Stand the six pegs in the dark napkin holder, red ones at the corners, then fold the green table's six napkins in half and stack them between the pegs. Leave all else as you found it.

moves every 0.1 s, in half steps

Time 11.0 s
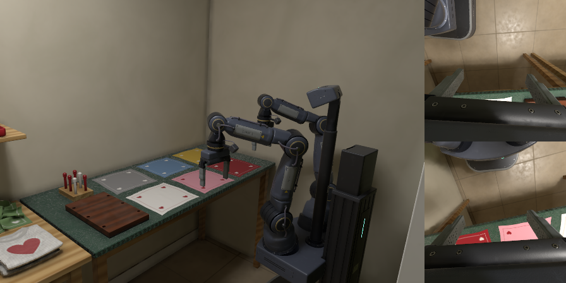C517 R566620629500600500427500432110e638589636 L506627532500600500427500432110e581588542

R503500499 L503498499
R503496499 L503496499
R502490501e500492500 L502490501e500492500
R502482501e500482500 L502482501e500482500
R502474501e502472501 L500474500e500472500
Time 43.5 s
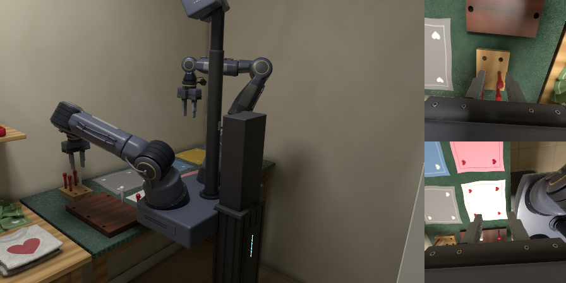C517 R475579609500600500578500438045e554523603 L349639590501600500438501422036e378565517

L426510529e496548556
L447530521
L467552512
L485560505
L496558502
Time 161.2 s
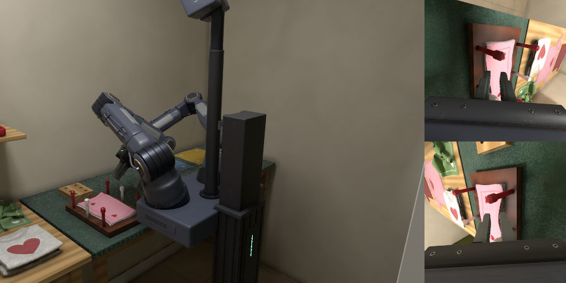C517 R395648586455572447546569556016e481568651 L426648560456572447454431445016e400560555

R519472561512522488529 L496472537512524488529
R513480562514528485500 L483480534516528486500
R512484564513532482500 L479484534515530483500
R512486561514532481500 L476488535515532483500
R512486561514532481500 L475488536513532482500e470492453
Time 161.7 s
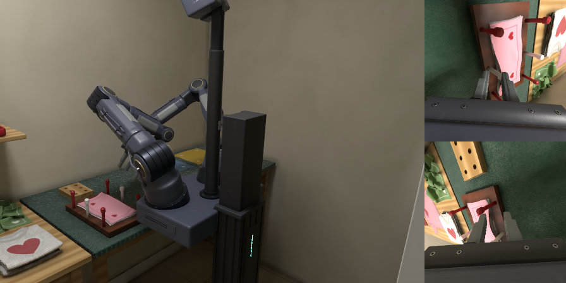C517 R399643602455583467567556549037e486550644 L422643570455583467433444451028e397554547

R513486562514532481500 L476486539513532480500
R516488562513532480500 L476486539513532480500
R515488559510532480500 L476488539510532480500
R514488558508534479500 L472490542510532480500
R511494558507534481500e486480470 L467496543507534481500
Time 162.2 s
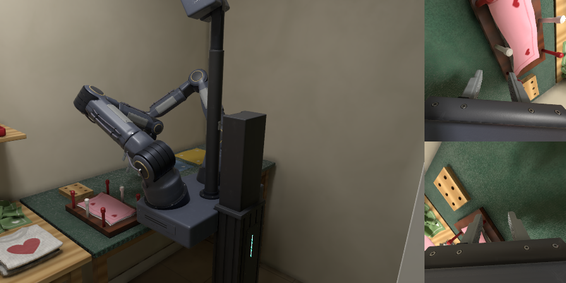C517 R402640618464592487587538531045e486540635 L415640581464592487413462469045e390553535

R508502556506534483500 L461504544506536483500
R505510557505536484500 L457512547505536484500e471534478
R505516557502536485500 L453516549504536486500e469538481
R504518554502536485500 L452516551501536487500e474540489
R505516553501536487500 L453516553501538487500e478540494
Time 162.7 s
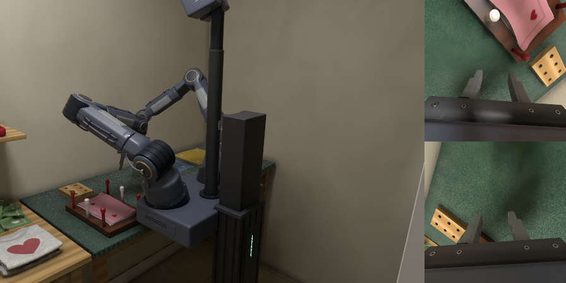C517 R403643633476597500597524502045e481539631 L404643593476597499403476497045e383560528

R505514550499538486500 L453516553499538486500e483542501
R504516551499538486500 L452516555498538487500e485546509
R501516548498536487500 L453516558498538487500
R502516546497536486500 L453516561498538487500
R503516544496538488500 L453516561497536486500
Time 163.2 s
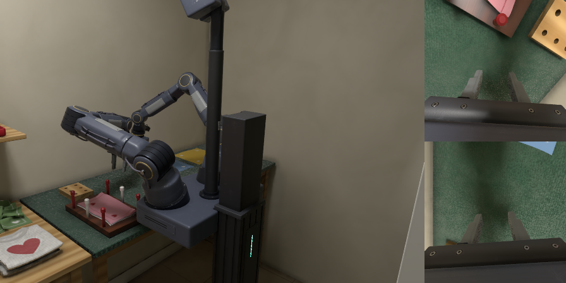C517 R403647646488599504595512470045e474544631 L391647608489599504405488530045e380572531

R502516543496536488500 L457516563496536488500
R500518542494536487500 L456518564495538490500e514554558
R498522538493534489500 L456520564496536491500e521554565
R496526533495530492500 L462526554497530493500e525552562
R495530527498524496500 L468530544498524496500
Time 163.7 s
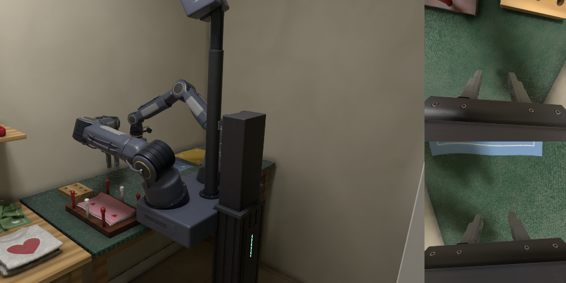C517 R402652656499600501582501442045e467554633 L379653624500600501418500557045e384584545

R493528519501516498500 L476528532500516500500
R494524513500510500500 L482524522501510503500
R497514505 L491514511
hold
hold
